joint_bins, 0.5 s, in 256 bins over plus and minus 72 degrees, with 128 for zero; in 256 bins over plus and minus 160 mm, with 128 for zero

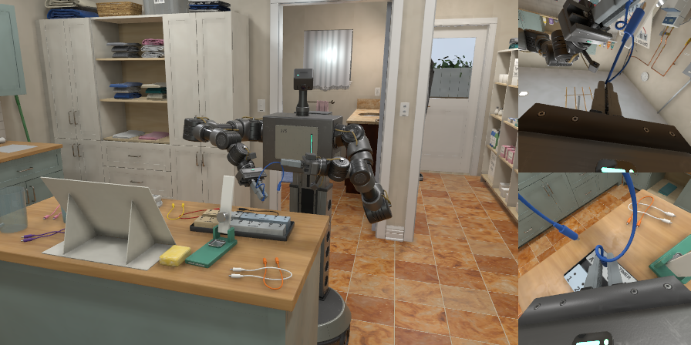R joints 98 21 -97 99 -36 -8 99, 609 47 154, 37 68 -63, 91 -42 9, 10. L joints 38 26 -6 118 -54 -2 -112, 566 115 282, 46 -88 14, 89 46 0, 2. Torso joints 722. Base. Camera 1962 681 631, -87 -42 -25, -43 90 0

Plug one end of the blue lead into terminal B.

116 119 125 112 134 133 118 0 114 137 135 113 126 156 110 9 129 128 128 128
